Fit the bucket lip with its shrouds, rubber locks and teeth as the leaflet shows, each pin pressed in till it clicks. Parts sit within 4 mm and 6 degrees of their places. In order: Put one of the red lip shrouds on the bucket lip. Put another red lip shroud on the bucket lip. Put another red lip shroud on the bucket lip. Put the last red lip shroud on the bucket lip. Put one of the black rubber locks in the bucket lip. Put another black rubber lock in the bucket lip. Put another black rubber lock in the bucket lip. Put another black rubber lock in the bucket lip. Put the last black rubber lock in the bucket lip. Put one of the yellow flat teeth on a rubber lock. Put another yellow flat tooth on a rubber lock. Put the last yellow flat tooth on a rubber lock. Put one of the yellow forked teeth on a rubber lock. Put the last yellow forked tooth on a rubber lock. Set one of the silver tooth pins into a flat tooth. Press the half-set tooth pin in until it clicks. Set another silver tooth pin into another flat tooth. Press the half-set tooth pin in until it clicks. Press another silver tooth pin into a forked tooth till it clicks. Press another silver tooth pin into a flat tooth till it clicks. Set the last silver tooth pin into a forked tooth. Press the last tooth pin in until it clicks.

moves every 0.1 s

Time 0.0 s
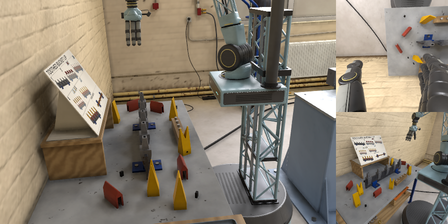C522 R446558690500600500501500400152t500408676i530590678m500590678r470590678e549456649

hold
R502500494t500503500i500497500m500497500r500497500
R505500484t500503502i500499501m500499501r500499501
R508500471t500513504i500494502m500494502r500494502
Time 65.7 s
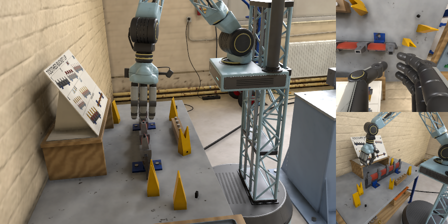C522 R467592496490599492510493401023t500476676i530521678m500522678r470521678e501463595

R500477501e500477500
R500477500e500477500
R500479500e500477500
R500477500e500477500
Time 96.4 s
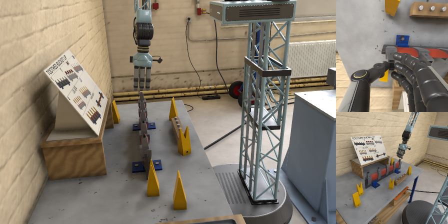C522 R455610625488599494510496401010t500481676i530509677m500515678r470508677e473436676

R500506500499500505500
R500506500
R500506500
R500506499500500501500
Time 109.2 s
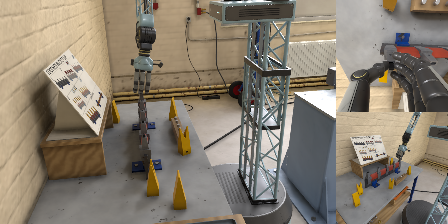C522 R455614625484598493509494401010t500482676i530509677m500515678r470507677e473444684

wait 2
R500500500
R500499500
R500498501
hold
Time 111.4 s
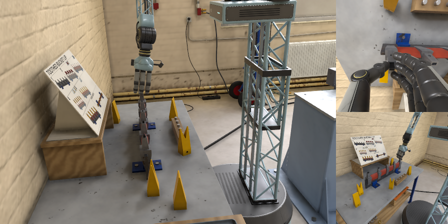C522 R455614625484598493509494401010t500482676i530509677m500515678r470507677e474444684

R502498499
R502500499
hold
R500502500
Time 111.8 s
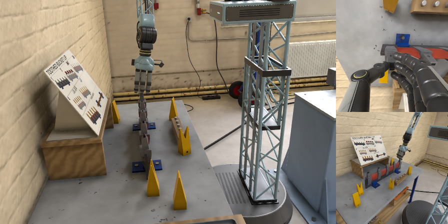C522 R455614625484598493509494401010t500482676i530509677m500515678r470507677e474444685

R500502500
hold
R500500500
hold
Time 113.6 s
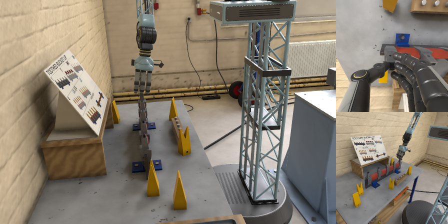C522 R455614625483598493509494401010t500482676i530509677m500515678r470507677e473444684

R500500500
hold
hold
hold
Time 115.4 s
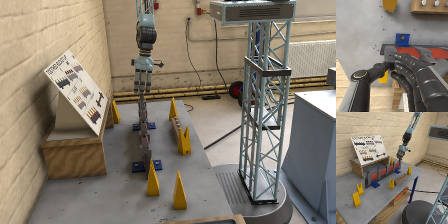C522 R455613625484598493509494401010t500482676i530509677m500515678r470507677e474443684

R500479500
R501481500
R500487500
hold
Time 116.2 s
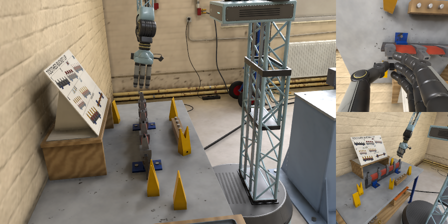C522 R455606624484598493509494401010t500482676i530509677m500515678r470507677e476435682

R500506501
R499506501
R499506501
R500506501
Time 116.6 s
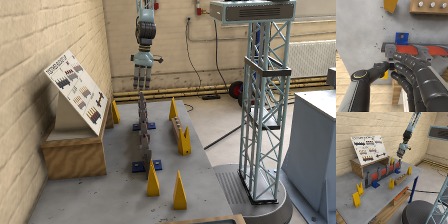C522 R455608625484598493509494401010t500482676i530509677m500515678r470507677e475438682

R501506500
R500506500
R500506500
R500506500
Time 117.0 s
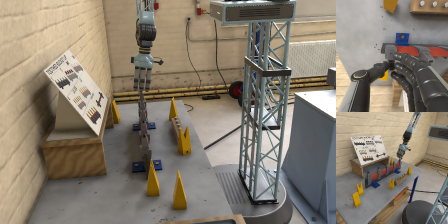C522 R455611625484598493509494401010t500482676i530509677m500515678r470507677e475440683

R500506500
R500506500
R500506500
R500504500
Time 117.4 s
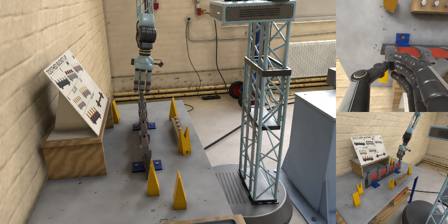C522 R455613625484598493509494401010t500482676i530509677m500515678r470507677e474443684

R500503500
R500502500
R500502500
R500502500
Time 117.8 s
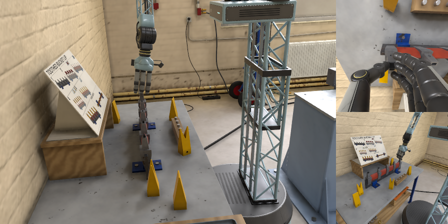C522 R455614625484598493509494401010t500482676i530509677m500515678r470507677e474444685

hold
hold
R500500500
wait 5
Rt500502500m500497499
Rt500501500m500499500
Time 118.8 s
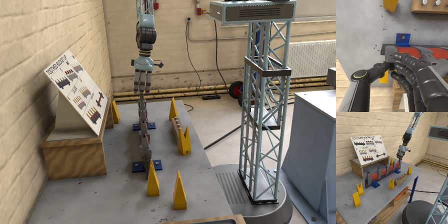C522 R455614625484598493509494401010t500482676i530509677m500515678r470507677e474445685

Rt500499500m500501500r500501500
Ri500501500
Rt500499500i500502500m500501500r500502500
Rt500498500i500503500m500501500r500502500
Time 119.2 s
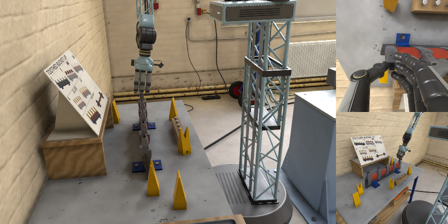C522 R455614625484598493509494401013t500480676i530510677m500517678r470508677e474445685

Rt500495500i500505500m500505500r500505500
Rt500492500i500510501m500506500r500510501
Rt500494500m500504500r500511501
Rt500498500m500501500
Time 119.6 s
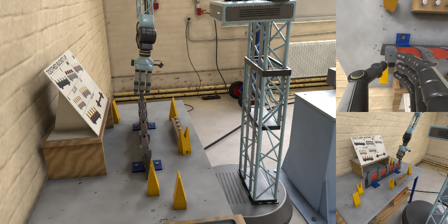C522 R455614625484598493509494401024t500474676i530518678m500522678r470517678e474445685

Rt500502500i500503500
hold
hold
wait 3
R500491500
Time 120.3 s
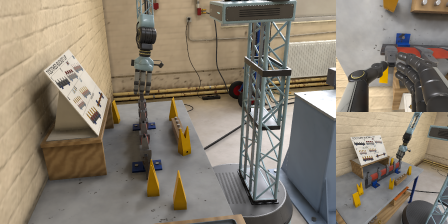C522 R455614625484598493509494401022t500476676i530521678m500522678r470521678e474445685

R499482499500502500500
R495473498499507499500
R491470497498512498500
R484468498498516497500
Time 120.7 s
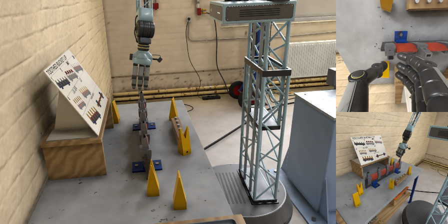C522 R453605624484598493500493400022t500476676i530521678m500522678r470521678e476435682

R479470499498518497500
R473476504498520497500
R469483510498521497500
R467490519498521496500
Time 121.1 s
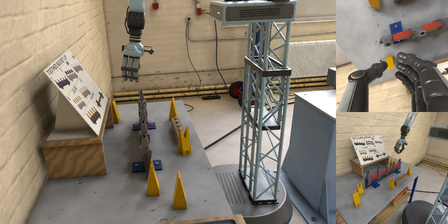C522 R443595626486599494473490404022t500476676i530521678m500522678r470521678e479423673

R466495524498520496500e503501508
R466498528498520497500e505511523
R467499530499521497500e505516528
R467500530499521497500e504517525
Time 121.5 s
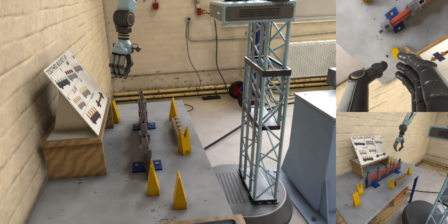C522 R430594636490599495447490416022t500476676i530521678m500522678r470521678e480425679

R466499528499521498500e503517522
R467502527499521498500e500517516
R469504526499521498500e497517511
R476512520499520498500e493519504
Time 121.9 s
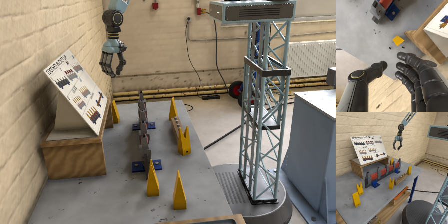C522 R417594647492600496425492435022t500476676i530521678m500522678r470521678e480433687

R482519514500520498500e489520498
R491530506500520498500
R496537501500521498500
R500542497500521498500
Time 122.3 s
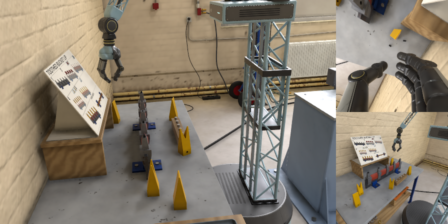C522 R412605651495600497409494459022t500476676i530521678m500522678r470521678e475442685

R501543495500521498500
R502544495501520499500e479530479
R503544495501520499500e481530480
R503544496501520499500e482531479
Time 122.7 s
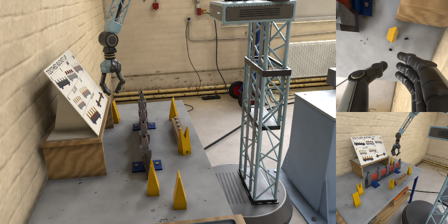C522 R413622649497600499401497486022t500476676i530521678m500522678r470521678e467454677

R502543496501520498500e483532478
R502540495501518498500
R501535496501516499500
R502529497500511500500
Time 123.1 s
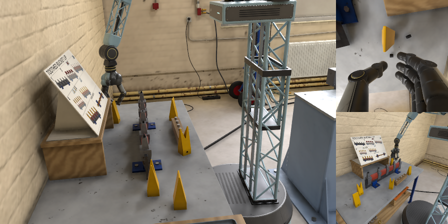C522 R413639647500600500401500512022t500476676i530521678m500522678r470521678e461467670

R502523497500507500500
R501513500
R500505500
hold
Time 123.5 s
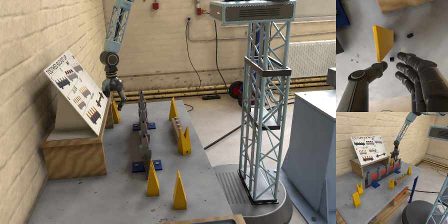C522 R414645647500600500402500519022t500476676i530521678m500522678r470521678e460472667

hold
R500505500500496501500
R500511500500492501500
R500516499500491500500
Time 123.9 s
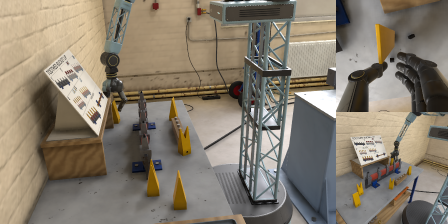C522 R414647647499600500401499513022t500476676i530521678m500522678r470521678e459474667

R500518500500493500500
R500516500500496500500
R500513500e500514502
R500506500
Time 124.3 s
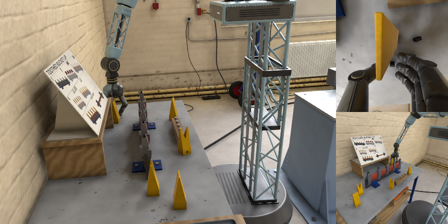C522 R414653647500600500400500507022t500476676i530521678m500522678r470521678e459480668

R500503500
hold
hold
hold
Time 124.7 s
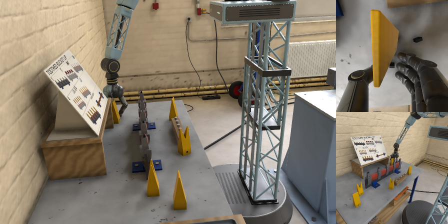C522 R414654647500600500400500507022t500476676i530521678m500522678r470521678e459481668

Rt500504500i500497500m500496500r500496500
R500499500t500506500i500495500m500494500r500494500
Rm500494500r500494500
Rt500506500i500495500m500494500r500494500
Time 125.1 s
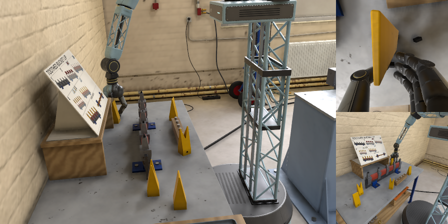C522 R413654647500600500400500507012t500481676i530517678m500517679r470515679e459481668

Rt500506500i500495500m500494500r500494500
Rt500500499i500495500m500499499r500494499
Ri500495500r500494499
Rt500499499i500495500
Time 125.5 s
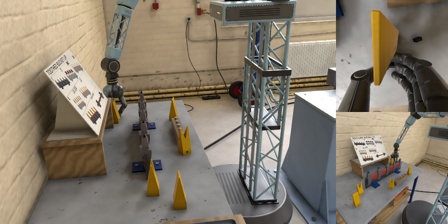C522 R414654647500600500400500507012t500481676i530511678m500516678r470508678e459481668

Ri500495500
Rt500503499i500500499m500498499r500501500
Rt500505498i500500499m500497499r500500499
hold
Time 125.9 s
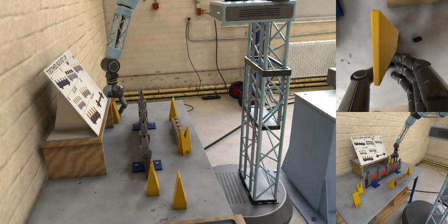C522 R414654647500600500400500507011t500482675i530509677m500516678r470507677e459481668

Rt500504499
hold
R501495500t500502500m500496499
R501487500500502500500r500500501
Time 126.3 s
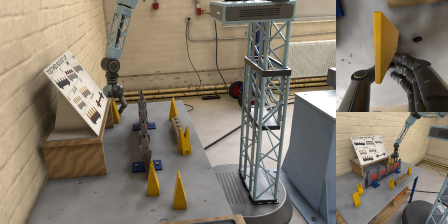C522 R414653647500600500400500507011t500483675i530509677m500517678r470507677e459480668

R501477500500505500500
R501469500500510500500
R502461499500514500500
R503455499500518500500e504455493
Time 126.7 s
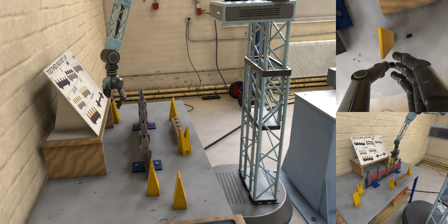C522 R414640646499600500402499522011t500483676i530509677m500516678r470507678e460468666

R506453497501520500500e506454493
R508454495501521499500e507455491
R512460488500521499500
R516467480500520499500
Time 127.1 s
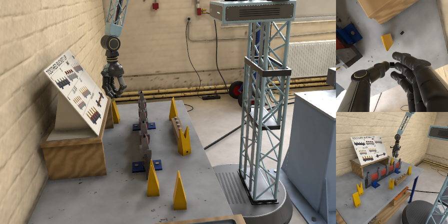C522 R418622643499600501413498549011t500483676i530509677m500516678r470507678e462450662

R522477472500520500500
R526482466500520500500
R529486463500521499500
R530487461500521499500
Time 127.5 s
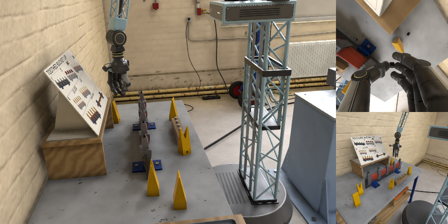C522 R429615630499600501430499572011t500483676i530509677m500516678r470507678e463437644

R530488461501520499500
R530487460501520500500
R530487460501520500500
R530487461500521500500
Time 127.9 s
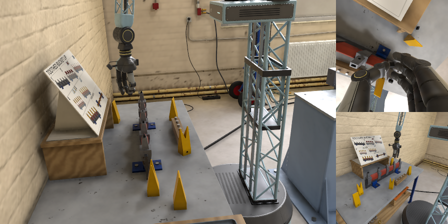C522 R441610614499600502453498588011t500483676i530509677m500516678r470507678e465429622

R529487462500521500500
R529488462500520500500
R527488463500518500500
R525490467501516500500
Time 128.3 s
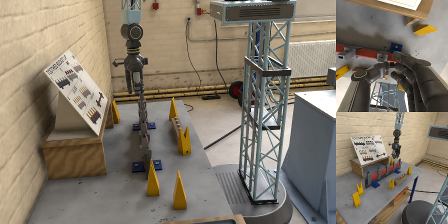C522 R452605599499600502479498598011t500483676i530509677m500516678r470507678e471423603

R520491474501514500500
R515494481500510500500
R509496488500506500500
R504498495500503499500
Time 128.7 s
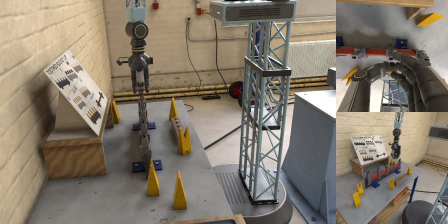C522 R458603592499600503492497600011t500483676i530509677m500516678r470507678e475420593

hold
R500500500
hold
R501501500
